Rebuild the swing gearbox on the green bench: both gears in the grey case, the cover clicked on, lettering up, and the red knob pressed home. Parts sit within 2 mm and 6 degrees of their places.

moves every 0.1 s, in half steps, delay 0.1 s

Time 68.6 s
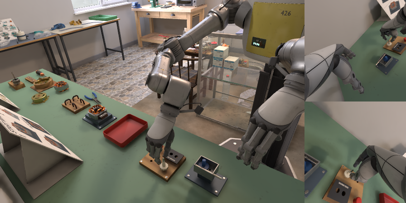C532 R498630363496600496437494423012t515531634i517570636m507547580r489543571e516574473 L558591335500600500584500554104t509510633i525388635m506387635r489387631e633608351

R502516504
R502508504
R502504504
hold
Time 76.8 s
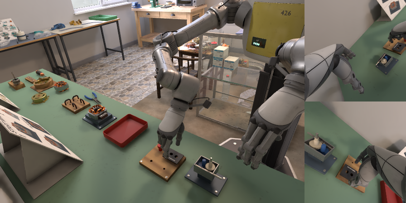C532 R508632375498600498437497422039t512513634i516588635m507547580r489544571e511569482 L558591335500600500584500554104t509510633i525388635m506387635r489387631e633608351

R502528504
R501522506
R500512503
R502506501e506512495
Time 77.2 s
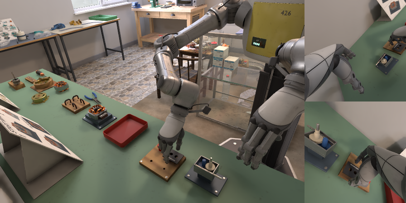C532 R508638375498600498437497422039t512513634i516588635m507547580r489544571e512572482 L558591335500600500584500554104t509510633i525388635m506387635r489387631e633608351

R502504501e505512497
hold
hold
Rt500503500i500498500
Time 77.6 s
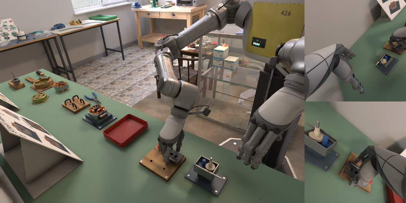C532 R508640375498600498437497422039t512513634i516588635m507547580r489544571e512574482 L558591335500600500584500554104t509510633i525388635m506387635r489387631e633608351

Rt501506500i500495500
Rt501505500i500495500
Ri500495500
Ri500495500
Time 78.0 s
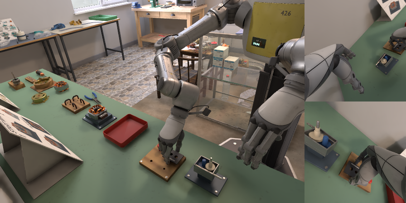C532 R508640375498600498437497422032t513518634i516584635m507547580r489544571e512574482 L558591335500600500584500554104t509510633i525388635m506387635r489387631e633608351

Rt500501500i500495500
Rt500502500i500495500
Rt500501500i500499500
Rt500505499i501495499m500500499r500500499
Rt500510498i501491498m500500496r500500497
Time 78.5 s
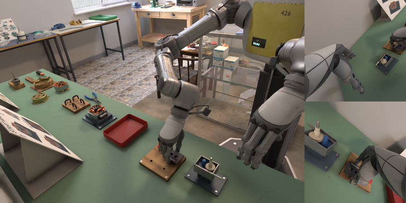C532 R508639375498600498437497422030t513518634i516580635m507547580r489544571e512574482 L558591335500600500584500554104t509510633i525388635m506387635r489387631e633608351

Rt500511498i501489498
Rt501512498i501489498m500500497r500500497
Rt501512499m500500497r500500497
Rt500512499m500500497r500500497
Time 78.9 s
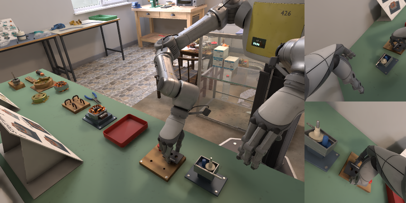C532 R508640375498600498437497422027t513519634i516579635m507547576r489544567e512574482 L558591335500600500584500554104t509510633i525388635m506387635r489387631e633608351

Rt500511499m500500497r500500497
R500496503t500511498m500500497r500501497
R500486503t501511498m500500497r500501497
R500470503t501512498m500500497r500501497
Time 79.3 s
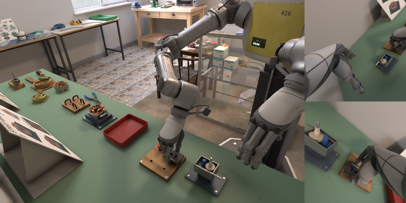C532 R508639375498600498437497422027t513519634i516579635m507547572r489544563e512574482 L558591335500600500584500554104t509510633i525388635m506387635r489387631e633608351

R500452503t500511498m500500497r500501498
R500436503t500511498m500501498r500501498
R506416499t500511498m500501498r500502499
R515408491t500511498m500501499r500501499
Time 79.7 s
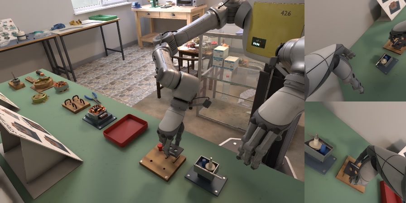C532 R508629375498600498437497422028t513519634i516579635m507548569r489546561e510569482 L558591335500600500584500554104t509510633i525388635m506387635r489387631e633608351

R535424474t500511498e506466464
R556450455t500511498e521482440
R574476441t500511498e533494429
R578490436t500511499e540498422
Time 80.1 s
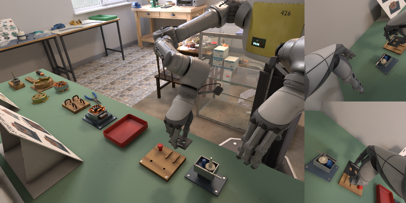C532 R516616368498600498437497422028t514519634i516579635m507548568r489547560e511562476 L558591335500600500584500554104t509510633i525388635m506387635r489387631e633608351

R574498441t500511499e542502426
R565500449500500500500t500511499e542502434
R548504464t501512498
R533506477t501512498
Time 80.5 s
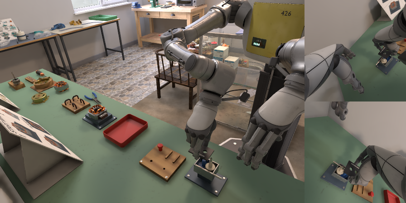C532 R530616356498600499437498422028t513519634i516579635m507548568r489547560e519561462 L558591335500600500584500554104t509510633i525388635m506387635r489387631e633608351

R515506491t501512498
R506502499t500511498
Rt500511498
Rt500511498
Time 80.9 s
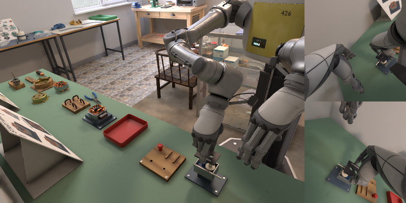C532 R533617354498600498437498422028t514520634i516579635m507548568r489547560e522562458 L558591335500600500584500554104t509510633i525388635m506387635r489387631e633608351

Rt500511498
R502506504t501511498
R501514506500502500500t501511498
R501526506t500511498
R500530503t500511499
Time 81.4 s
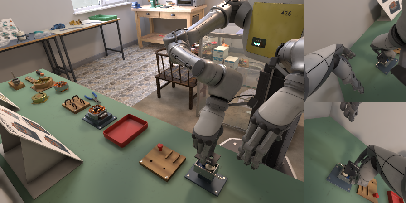C532 R533619354498600498436498423028t514520634i516579635m507548568r489547560e522562458 L558591335500600500584500554104t509510633i525388635m506387635r489387631e633608351

R500528503t500511499
R502520501t500511499
R503516502t501512498
R502514504t501512498
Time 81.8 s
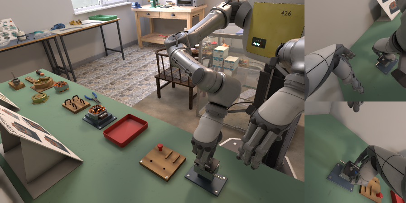C532 R533625354498600498436498423028t513519634i516579635m507548568r489547560e523565458 L558591335500600500584500554104t509510633i525388635m506387635r489387631e633608351

Rt501512498
R500502503t500511498
Rt500511498i501488498
Rt500511498
Rt500508499i501491499
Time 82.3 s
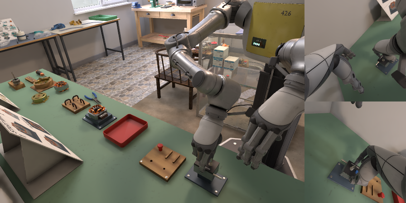C532 R533627354498600498436498423028t514520634i516579635m507548568r489547560e523566458 L558591335500600500584500554104t509510633i525388635m506387635r489387631e633608351

Rt500503500i500497500
Rt500499500i501500500
Ri500501500
Rt500499500
Rt500499500i500501500
Rt499497500i500503500
Rt499496500i500505500
Rt500497500m500499502r500499502
Rt500499500m500499506r500499505
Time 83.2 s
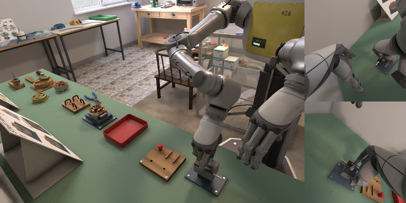C532 R533627354498600498436498423035t513515634i516585635m507548568r489547560e523566458 L558591335500600500584500554104t509510633i525388635m506387635r489387631e633608351

R500496503m500498508r500499507
R500484503m500499508r500499506
R500474503t500502500i500498500m500500507r500498507
R500474503t501505500i500495500
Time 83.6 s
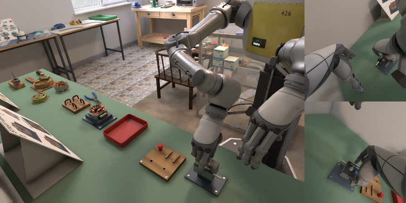C532 R533625354498600498436497423035t513515634i516586635m507546577r489545567e523566458 L558591335500600500584500554104t509510633i525388635m506387635r489387631e633608351

R502484504t501509500i500491500
R500490503501498498500t502510500i500490500
R500492503t501509500i500489500
Rt501508500i500495500
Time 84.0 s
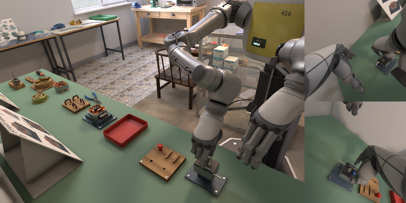C532 R533622354499600499437498423021t514524634i516576635m507547580r489543571e522564458 L558591335500600500584500554104t509510633i525388635m506387635r489387631e633608351

Rt501507500i500495500
Rt500502499i501495499
Rt501513496i503482495m500500498r500500498
R500504503t500500501i500498500m499500500r501500500e504514501
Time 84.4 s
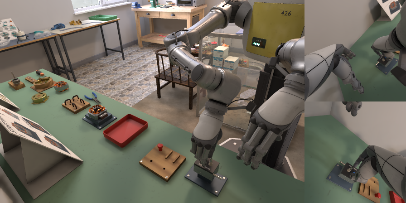C532 R533622354499600499437498422011t515531633i517569635m507547580r489543571e522564458 L558591335500600500584500554104t509510633i525388635m506387635r489387631e633608351

R500512503t500502500i500498500r500500499
R502516504t500513496i501489496m500500498r500500498
R502516504t500499501i499504501m500500501r499500501
R499518504t499496502m500500501
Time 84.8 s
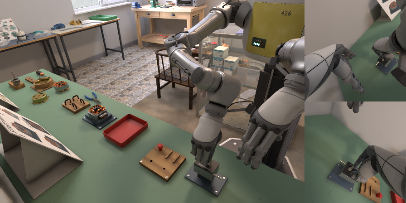C532 R533624354499600499437498422000t517540632i518557632m507547578r489543569e523566458 L558591335500600500584500554104t509510633i525388635m506387635r489387631e633608351

R500522503t498489503r500500502
R499524504t498488503i499510502
R498520503t497486504i498511503
R499506502t497485504i498512503
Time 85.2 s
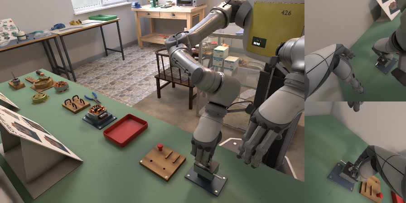C532 R533625354499600498437498422000t517541632i518561633m507547580r489543571e523566458 L558590335500600500584500554104t509510633i525388635m506387635r489387631e633608351

R500492503t497483504i498513503
R501480506t497483503i498512502
R501472506t498488502i499505501
R501474506500500500500t500502500i500497500
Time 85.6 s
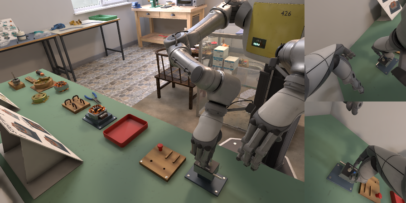C532 R533623354499600499437499423020t514525636i516575636m507547580r489543571e523565458 L558591335500600500584500554104t509510633i525388635m506387635r489387631e633608351

Rt501508499i500494499
Rt502509498
Ri500497499
hold
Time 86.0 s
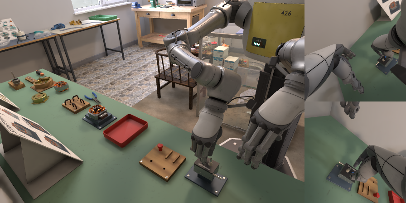C532 R533620354499600499437499422011t515531635i516570636m507547580r489543571e522563458 L558591335500600500584500554104t509510633i525388635m506387635r489387631e633608351

hold
R501476506t499496500i500504500
R494460511t499493500i500507500
R469466529i500506500
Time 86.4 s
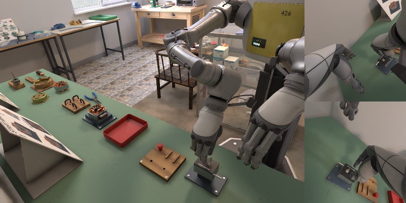C532 R533618354499600499437499422012t515531634i516571635m507547580r489543571e522562458 L558591335500600500584500554104t509510633i525388635m506387635r489387631e633608351

R442488551e466502550
R428504566499500502500e460516570
R423514572
R423518572499500502500
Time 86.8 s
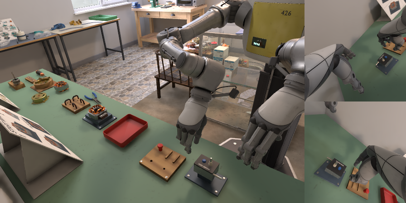C532 R521616364498600498437498422019t514526634i517575635m507547580r489543571e515561468 L558591335500600500584500554104t509510633i525388635m506387635r489387631e633608351

R423516569
R423516569
R424516568499500502500
R439524559
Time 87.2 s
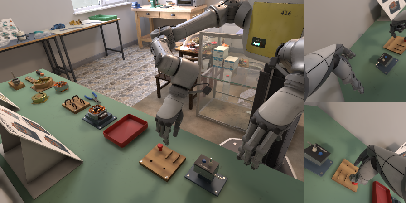C532 R505620378498600498437497422019t514526634i517575635m507547580r489543571e508562484 L558591335500600500584500554104t509510633i525388635m506387635r489387631e633608351

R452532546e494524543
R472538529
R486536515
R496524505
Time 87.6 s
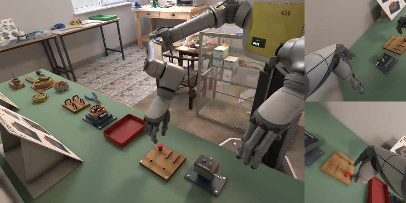C532 R496627386497600497437496422020t514526634i517575635m507547580r489543571e506566494 L558591335500600500584500554104t509510633i525388635m506387635r489387631e633608351

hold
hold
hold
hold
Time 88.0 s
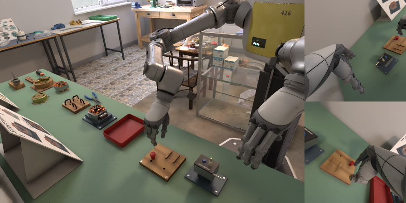C532 R496629386497600498437496422020t514526634i517575635m507547580r489543571e506567494 L558591335500600500584500554104t509510633i525388635m506387635r489387631e633608351

R500498500
R493498489
R484496478
R474496465
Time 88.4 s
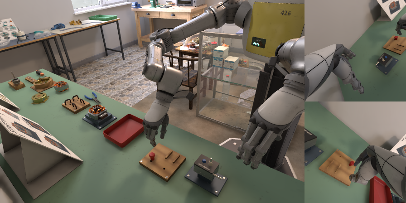C532 R495629384497600497437496422020t514526634i517575635m507547580r489543571e506567493 L558591335500600500584500554104t509510633i525388635m506387635r489387631e633608351

R469494458
R474496462497500500500
R481496472
R490496487
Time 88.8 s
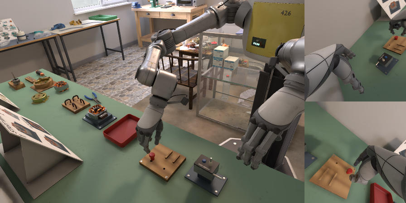C532 R489629376498600497437497422020t514526634i517575635m507547580r489543571e509567485 L558591335500600500584500554104t509510633i525388635m506387635r489387631e633608351

hold
hold
hold
R500512503 L500498503
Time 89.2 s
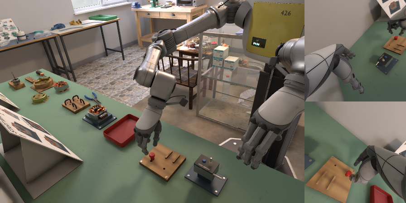C532 R488628375497600497437496422020t514526634i517575635m507547580r489543571e509566483 L558591335500600500584500554104t509510633i525388635m506387635r489387631e633608351

R500524503
R503532502
R500528503
R502522504
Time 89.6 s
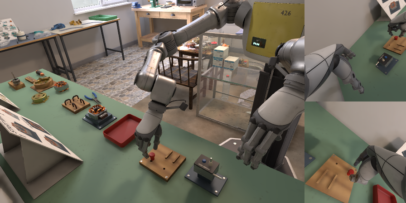C532 R488633375497600497437496422020t514526634i517575635m507547580r489543571e510568483 L558591335500600500584500554104t509510633i525388635m506387635r489387631e633608351

R502514504
R502508501
R502504501
hold
